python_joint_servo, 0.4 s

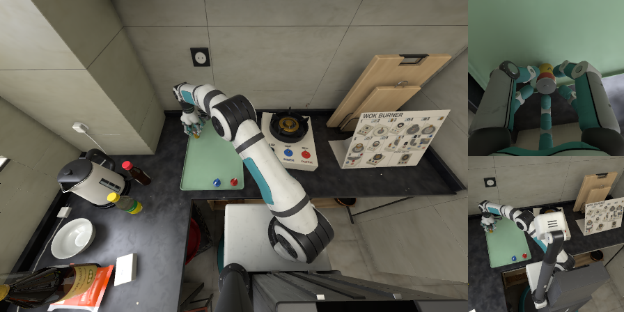R joints -36 56 60 0 64 -75, 625 410 65, 0 0 -100, -36 93 0, 44, tips 0 -30 147, 30 -10 147, 18 24 147, -18 25 147, -29 -10 147. Torso joints 587. Base. Camera 12 189 759, 53 -1 -85, -1 -100 0
arm.servo_j([-0.625, 0.978, 1.043, 0.005, 1.118, -1.316])
arm.gripper.move(0.044)
arm.move_thumb(0.000, -0.030, 0.147)
arm.move_index(0.030, -0.010, 0.147)
arm.move_middle(0.018, 0.024, 0.147)
arm.move_ring(-0.018, 0.025, 0.147)
arm.move_little(-0.029, -0.010, 0.147)
torso.move(0.587)
base.move(0.000, 0.000, 0.000)

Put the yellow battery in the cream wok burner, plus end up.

arm.gripper.move(0.029)
arm.move_thumb(0.000, -0.022, 0.147)
arm.move_index(0.022, -0.007, 0.147)
arm.move_middle(0.013, 0.017, 0.147)
arm.move_ring(-0.013, 0.018, 0.147)
arm.move_little(-0.021, -0.006, 0.147)
